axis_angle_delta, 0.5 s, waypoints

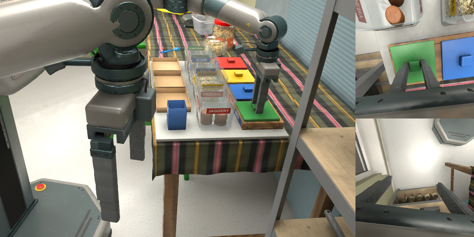R 547 -442 245, 0 0 -100, 0 100 0, 128. L 797 184 64, 0 1 -100, -27 96 1, 35. Base. Camera 682 -825 607, -12 84 -52, 98 17 4

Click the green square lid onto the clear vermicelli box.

right position: 0.0 0.1 0.0; rotation: -0.72 -0.69 0.01 0.1
left position: 0.0 0.0 0.3; rotation: -0.30 0.28 0.91 0.2; gripper: 2.5
base: 0.0 0.0 0.0
